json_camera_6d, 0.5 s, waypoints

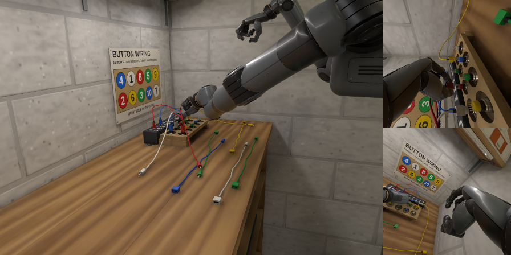R 240 -378 1193, -21 90 39, -84 -37 41, 8, tips 17 29 108, 25 64 109, 6 44 75, -13 40 67. L -43 -54 1230, -72 55 42, -16 45 -88, 4, tips 17 -33 124, 25 -61 125, 6 -45 63, -14 -43 56. Base. Camera 1226, -2 -96 -27
{"right": {"position": [0.240, -0.378, 1.193], "rotation": [-0.508, 0.240, -0.827, -0.836, -0.369, 0.407], "gripper": 0.008, "thumb": [0.017, 0.029, 0.108], "index": [0.025, 0.064, 0.109], "middle": [0.006, 0.044, 0.075], "ring": [-0.013, 0.040, 0.067]}, "left": {"position": [-0.043, -0.054, 1.230], "rotation": [0.675, 0.699, 0.238, -0.160, 0.453, -0.877], "gripper": 0.004, "thumb": [0.017, -0.033, 0.124], "index": [0.025, -0.061, 0.125], "middle": [0.006, -0.045, 0.063], "ring": [-0.014, -0.043, 0.056]}, "base": [0.000, 0.000, 0.000]}

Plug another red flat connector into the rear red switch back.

{"right": {"position": [0.240, -0.378, 1.193], "rotation": [-0.508, 0.240, -0.827, -0.836, -0.369, 0.407], "gripper": 0.009, "thumb": [0.017, 0.028, 0.108], "index": [0.025, 0.064, 0.109], "middle": [0.006, 0.044, 0.075], "ring": [-0.013, 0.040, 0.067]}, "left": {"position": [-0.043, -0.047, 1.232], "rotation": [0.673, 0.690, 0.266, -0.125, 0.461, -0.879], "gripper": 0.000, "thumb": [0.018, -0.044, 0.121], "index": [0.024, -0.050, 0.122], "middle": [0.006, -0.045, 0.063], "ring": [-0.014, -0.043, 0.056]}, "base": [0.000, 0.000, 0.000]}
